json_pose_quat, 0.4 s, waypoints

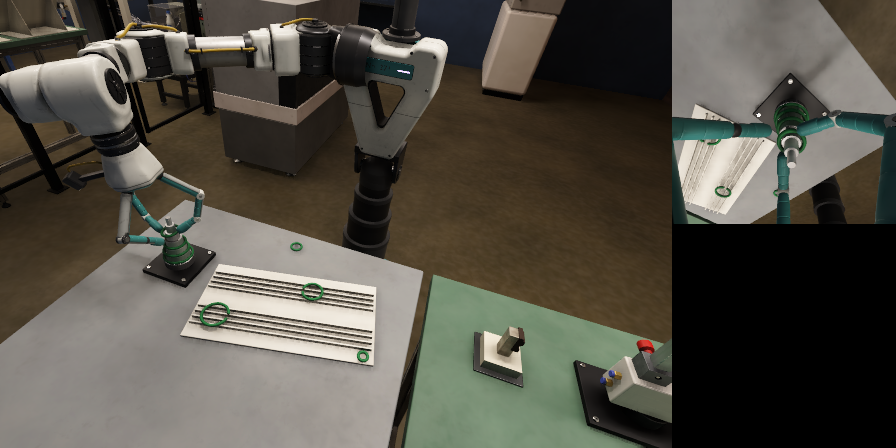R 557 -250 67, -8 14 -99, -96 -29 4, 34, tips 0 -23 168, 21 11 167, -21 11 168. Camera 888 196 530, -73 -26 -63, -39 92 8
{"arm": {"position": [0.557, -0.250, 0.067], "rotation": [0.032, -0.800, 0.594, 0.074], "gripper": 0.034, "thumb": [0.000, -0.023, 0.168], "index": [0.021, 0.011, 0.167], "middle": [-0.021, 0.011, 0.168]}}

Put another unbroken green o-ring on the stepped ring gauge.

{"arm": {"position": [0.556, -0.248, 0.063], "rotation": [0.012, -0.801, 0.596, 0.052], "gripper": 0.032, "index": [0.019, 0.011, 0.167], "middle": [-0.019, 0.011, 0.168]}}
